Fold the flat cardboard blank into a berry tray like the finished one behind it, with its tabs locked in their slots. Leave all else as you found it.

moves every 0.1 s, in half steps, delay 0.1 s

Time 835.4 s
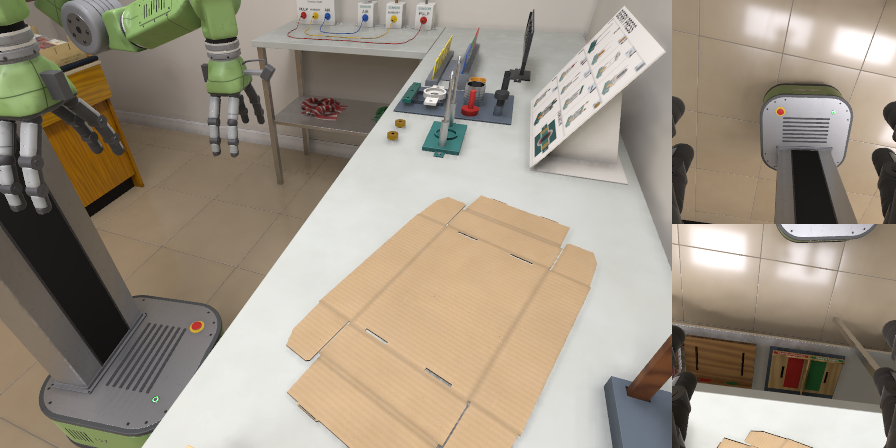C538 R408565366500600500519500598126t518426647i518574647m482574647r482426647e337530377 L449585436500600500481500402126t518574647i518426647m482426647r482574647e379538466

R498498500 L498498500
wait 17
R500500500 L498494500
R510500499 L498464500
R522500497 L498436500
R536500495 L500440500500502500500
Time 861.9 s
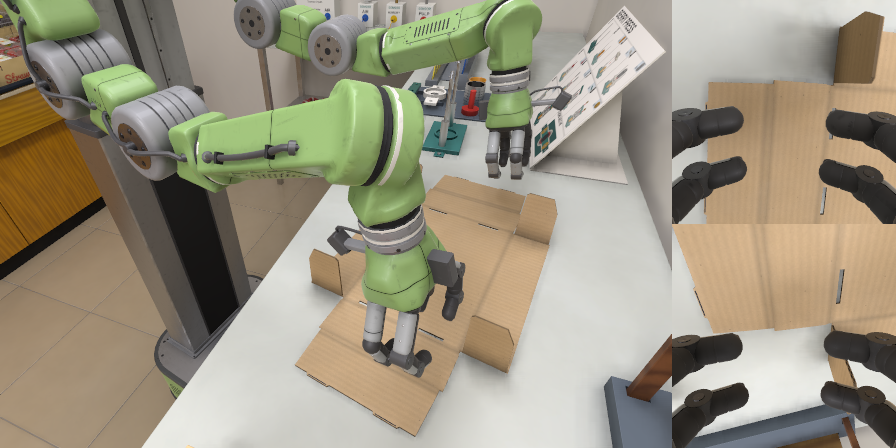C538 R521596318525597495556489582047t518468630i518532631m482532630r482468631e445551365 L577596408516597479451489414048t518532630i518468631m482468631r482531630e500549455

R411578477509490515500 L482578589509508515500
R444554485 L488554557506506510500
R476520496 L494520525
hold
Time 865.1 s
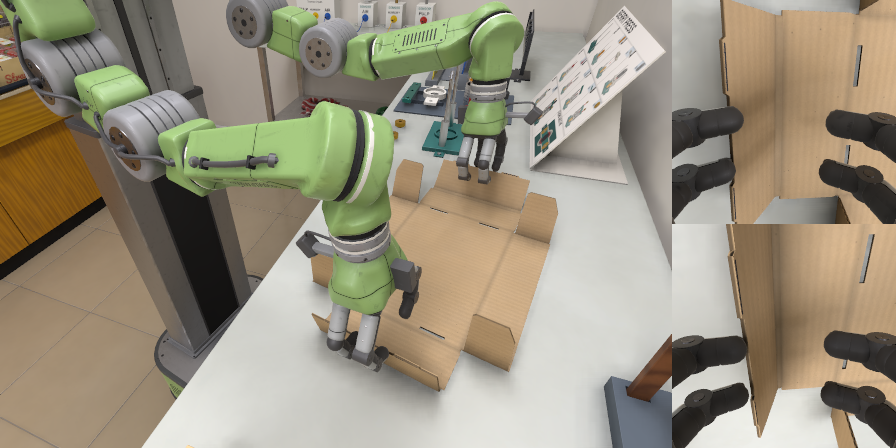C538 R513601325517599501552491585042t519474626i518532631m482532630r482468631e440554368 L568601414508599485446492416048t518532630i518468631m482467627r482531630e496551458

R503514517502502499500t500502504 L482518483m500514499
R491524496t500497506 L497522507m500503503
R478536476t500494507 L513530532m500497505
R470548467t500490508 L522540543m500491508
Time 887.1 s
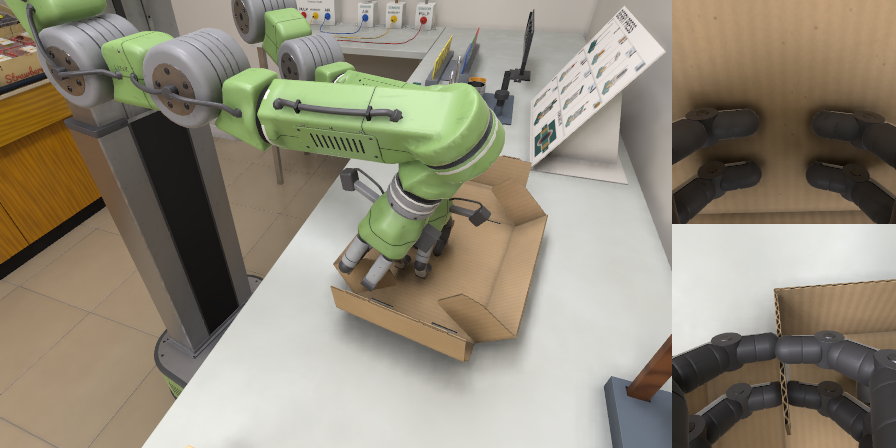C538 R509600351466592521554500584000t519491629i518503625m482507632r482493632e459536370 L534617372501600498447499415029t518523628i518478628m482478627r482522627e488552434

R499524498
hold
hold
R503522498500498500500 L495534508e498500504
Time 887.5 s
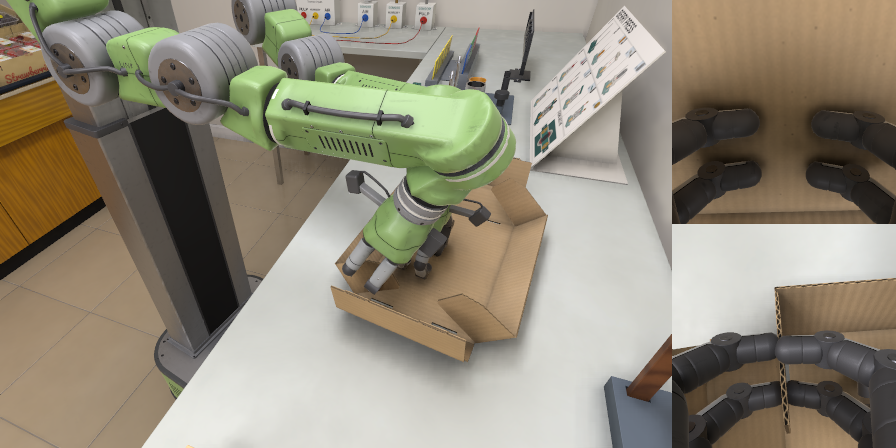C538 R509601351465591522554500584000t519491629i518503625m482507632r482493632e462535368 L534617372501600498447499415029t518523628i518478628m482478627r482522628e488553434

R509520495500496500500 L495536508
R515520491499494498500
R520520487499494498500 L496538509
R526520484
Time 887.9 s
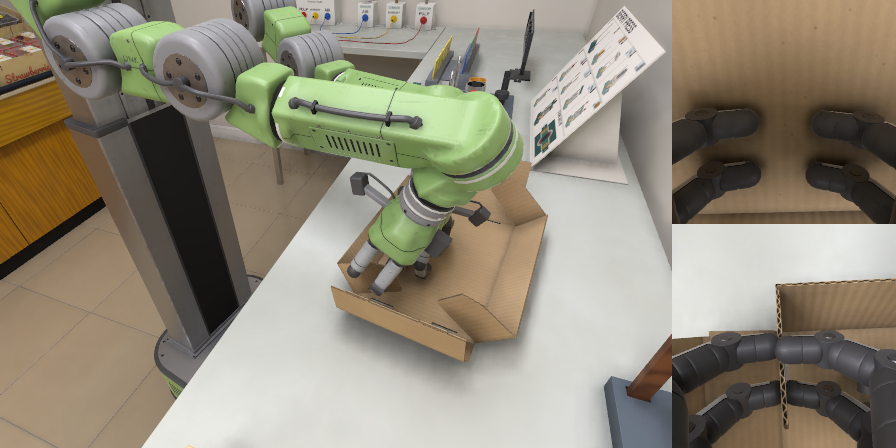C538 R511601350464591521551500586000t519491629i518503625m482506633r482493633e464534368 L534617372501600498447499415029t518523628i518478628m482478627r482522627e488552434

R529522482
R531522481499500494500
R529522482
R527522483496500493500
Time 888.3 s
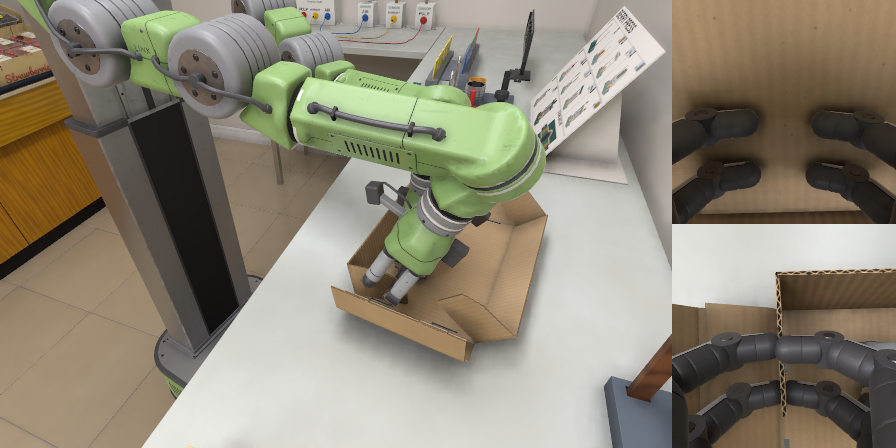C538 R515603347464591521550500587000t519492629i518503625m482506633r482493633e470532365 L534617372501600498447499415029t518523628i518478628m482478627r482522627e488552434

R526520484495500491500
hold
R512510493
hold
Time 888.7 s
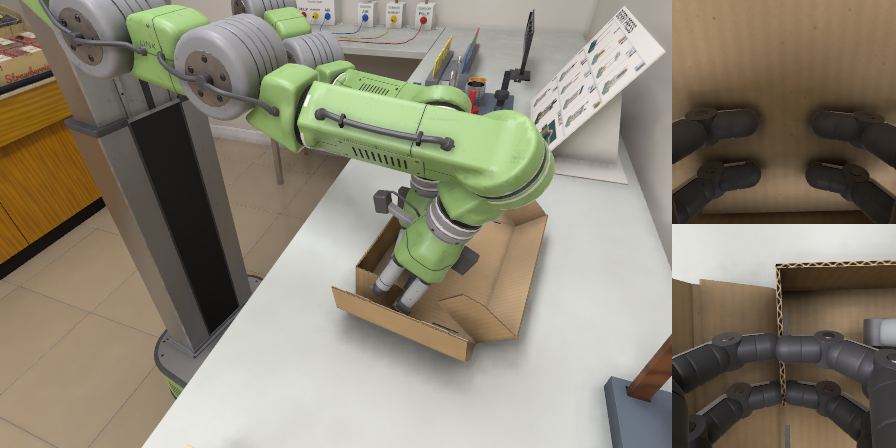C538 R518605346466592520549500587000t519492629i518503626m482506633r482493633e472532364 L534617372501600498447499415029t518523628i518477628m482478627r482522627e488552434

hold
R507512496 L495512510t500496502i500505502m500505503r500495503
R503516498 L495486510t500490499i500514497m500513498r500486498
Ri500482490 L495460508t500484494i500523490m500522491r500477490
Ri500482491 L502436503t500482490i500526484m500526484r500474483
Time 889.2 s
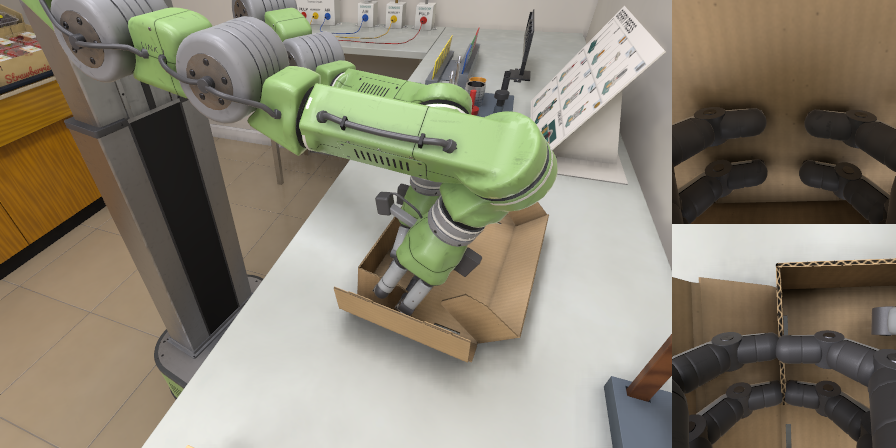C538 R519605345466592520550500587000t519492629i518503626m482506633r482493633e471532364 L534615373500600500447500415016t518517628i518485627m482485628r482515628e488552435

L521424511500498500500t500486493i500519489m500520488r500481488
L541424522t500508507i500493509m500495508r500506508
L536448518500498500500t500504507i500497509m500498508r500503508
Lt500501505i500498506m500499505r500501506
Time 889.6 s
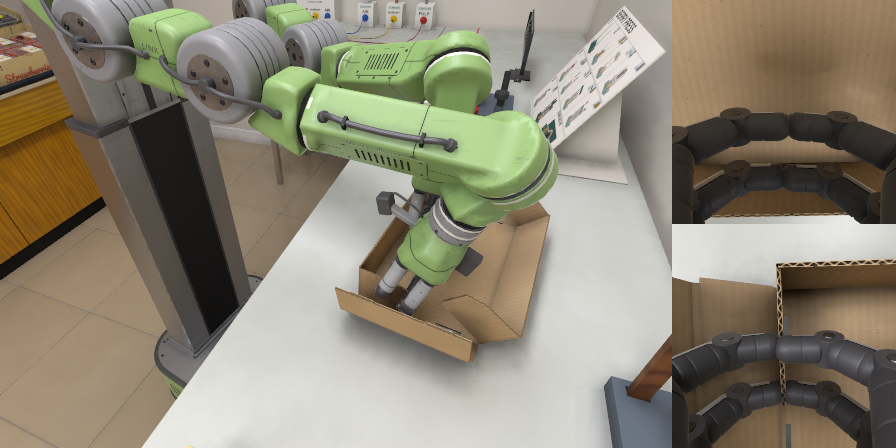C538 R519605345466592519549500587000t519492629i518503626m482506633r482493633e471532364 L539600375500600499448499415000t518510627i518495626m482493627r482507626e490546435

L501500502t500495502i500502503m500503502r500498503
Lt500494500i500504500m500504500r500496500
R498498501500500500500 Lt500495500i500503500r500496500
L498500501t500495497i500507496m500507496r500492496
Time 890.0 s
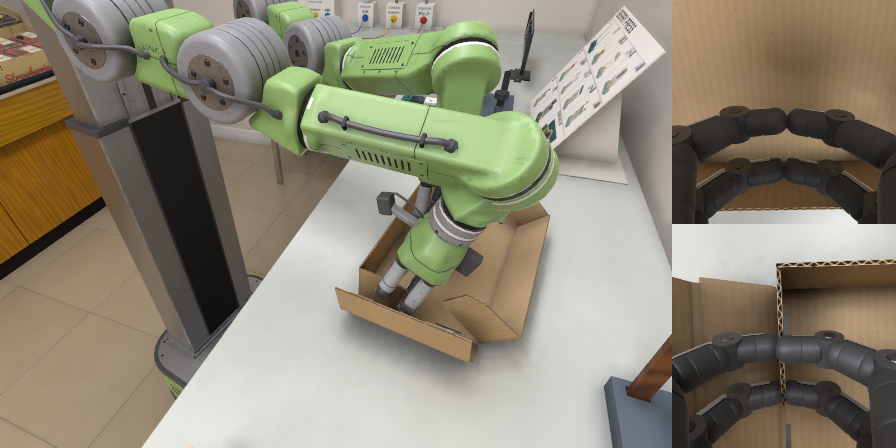C538 R519605345466592519549500587000t519492629i518503626m482506633r482493633e471532364 L540599376500600499448500415000t518508631i518494631m482494631r482507631e491545435

R498502501i500482490 Lt500489491i500518487m500517487r500482487
Ri500482489 Lt500483486i500526478m500526478r500474478
Lt500482486i500526477m500526478r500474477
L499498503t500485488i500524480m500524480r500476480
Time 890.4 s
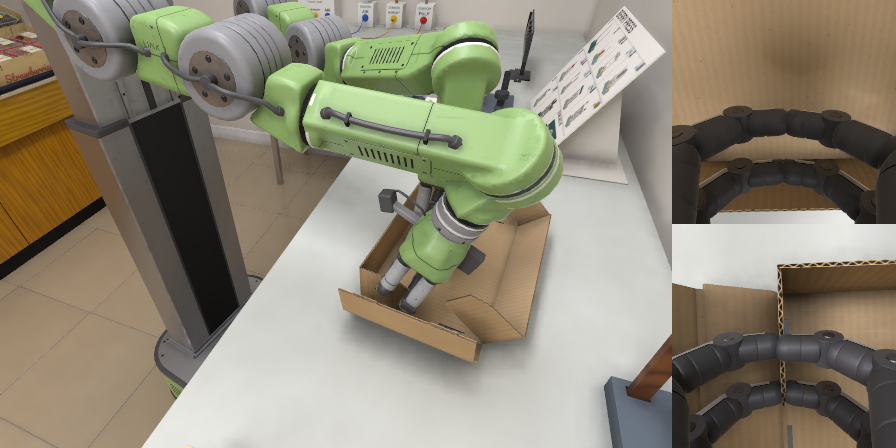C538 R520604345466592520549500587000t519492630i518503627m482506632r482493633e472531364 L540599376500600499448500415000t518506629i518496630m482495629r482505630e491545435

R492516502498500497500 L528478516500498500500t500489491i500518485m500519485r500481485
R489526505497502495500 L568450531500496500500t500493494i500513490m500513490r500487490
R487530506 L597440544500496500500t500498497i500506495m500507495r500493495
R485528507499500498500 L602456548500496500500t501502500i500500499m500500499r500500499
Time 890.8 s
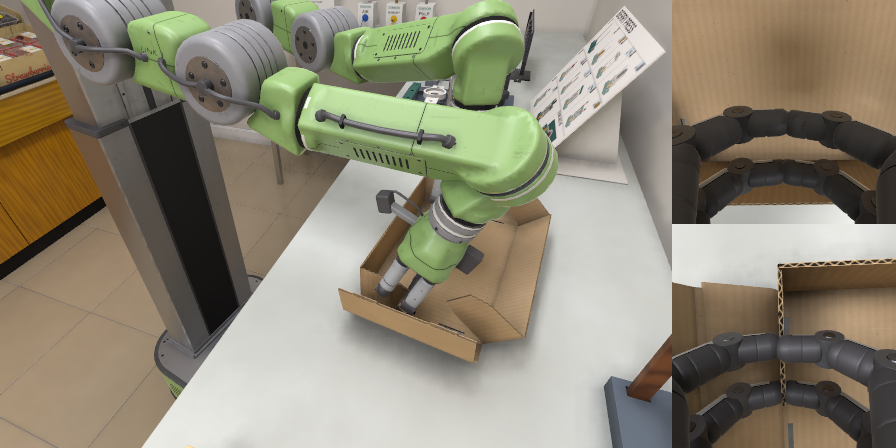C538 R520604345468593519550500587000t519492629i518503626m482506633r482493633e471533364 L549592379500600499449499414000t518506629i518496629m482495629r482505630e494542436

L597478548t501502500i500498500m500499500r500501499
Ri500482491 L590494548t500502500
L583504548
L579510548t500496497i500507495m500507495r500493495
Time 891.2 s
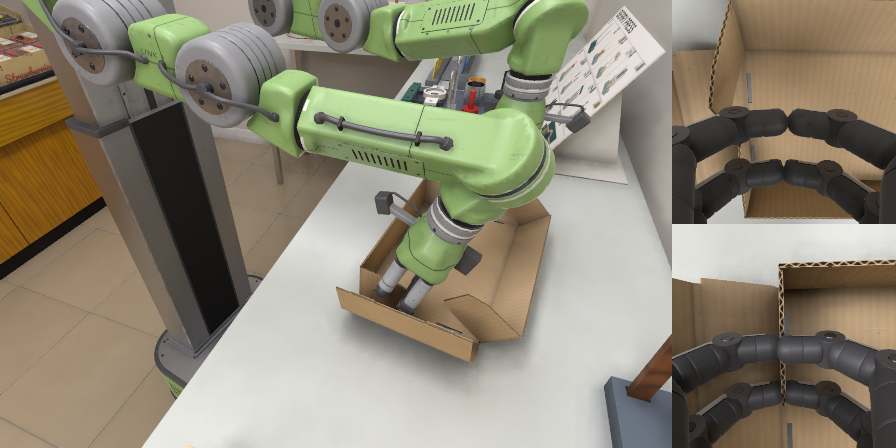C538 R519605345468593519550500587000t519492628i518503625m482506633r482493633e470534365 L569589389499600499450499413000t518509629i518494629m482493629r482507629e507534437

L557508536t500488492i500517487m500517487r500483487
L525504518t500504502i500495502m500495502r500505502
Lt500501502i500496503m500498502r500502502
hold
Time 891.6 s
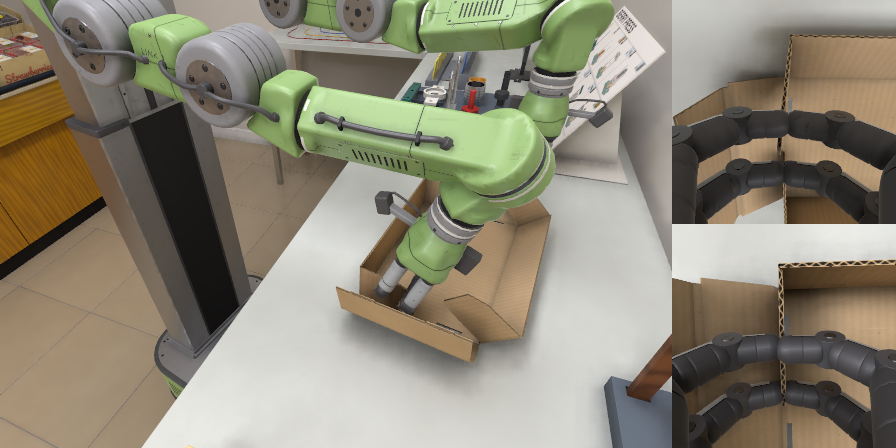C538 R519605345468593519550500587000t519492628i518503625m482506633r482493633e470534365 L578590395500600499450499413000t518509629i518495628m482493629r482507629e514530439

Li500499502m500500501r500500501
Lt500498501i500501501m500501501r500499501
Lt500497500m500502500r500498500
L497498499t500500499i500502498m500502498r500499498
Lt500492494i500514490m500513491r500487491
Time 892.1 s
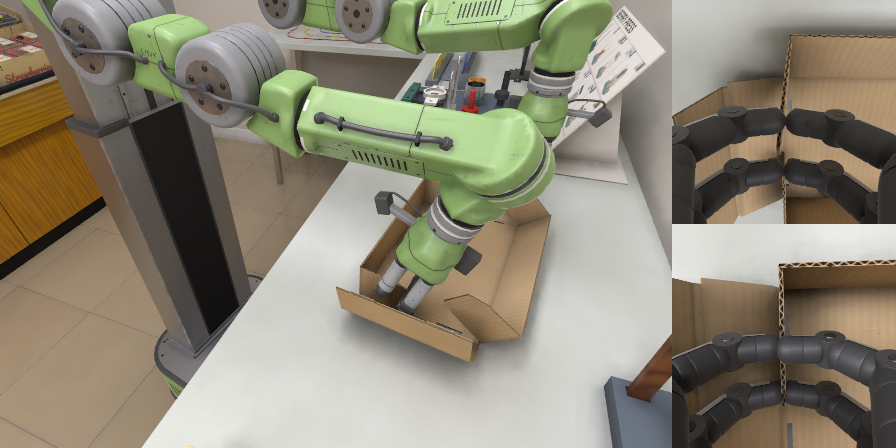C538 R519605345468593519550500587000t519492628i518503625m482506633r482493633e470534365 L578590395500600499450499413000t518508631i518493631m482493631r482508631e514531439

Lt500486489i500523482m500522483r500478483
Lt500484488i500524480m500523481r500477481
Lt500489492i500517486m500517487r500483487
L498504501t500494495i500512491m500512492r500488492
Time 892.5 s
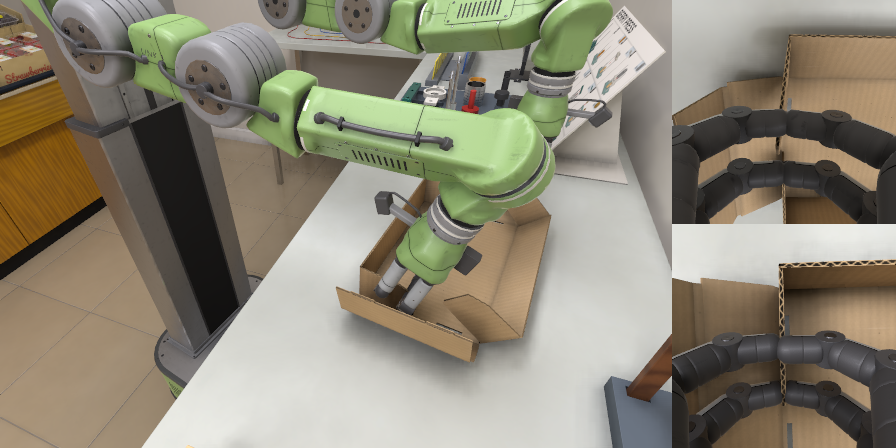C538 R519605345468593519550500587000t519492628i518503625m482506633r482493633e470534365 L578590395500600499450500413000t518506628i518496629m482495628r482506628e514531439

L500516504t500498498i500506496m500506496r500494496
L498526508t500502500i500499500m500499500r500501500
L488522512t500503501i500497501m500498501r500503501
L478514514m500498500
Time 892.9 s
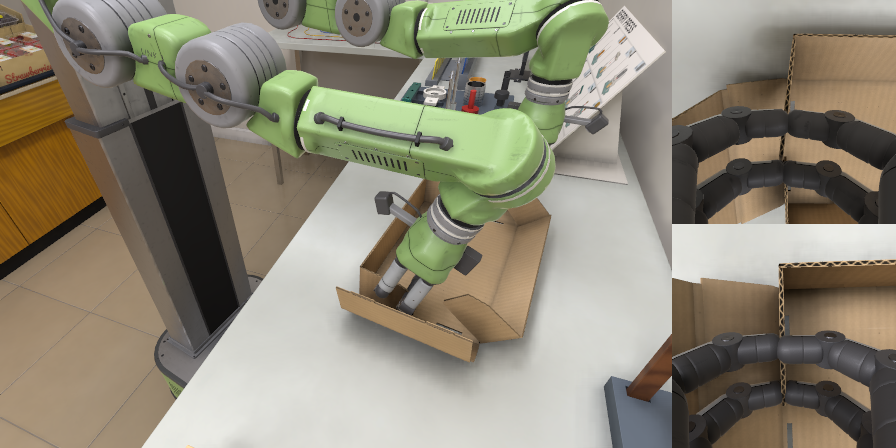C538 R519605345468593519550500587000t519492628i518503625m482506633r482493633e470534365 L578594396500600499450500413000t518508629i518495629m482494629r482507629e514532439

L467510518t500501500i500500499m500500499r500500499
L459512521t500492495i500512492m500512492r500488492
L455518523t500485490i500520484m500521484r500479484
L457522522t500483488i500522482m500523482r500477482
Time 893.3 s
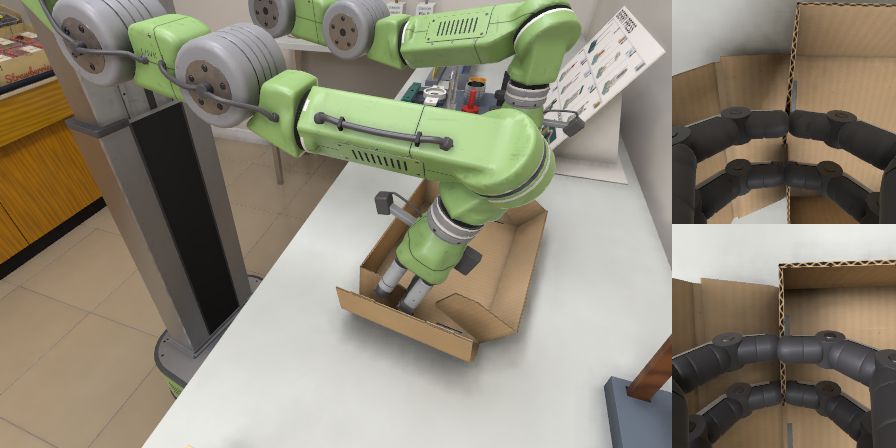C538 R519605345468593519550500587000t519492628i518504625m482506633r482493633e470534365 L572596400501600499450499413000t518508628i518496627m482495628r482506627e508538443

L460528520i500522483r500478483
L464528515t500485490r500477484
L470528509i500523483m500523483
L480524505r500477483
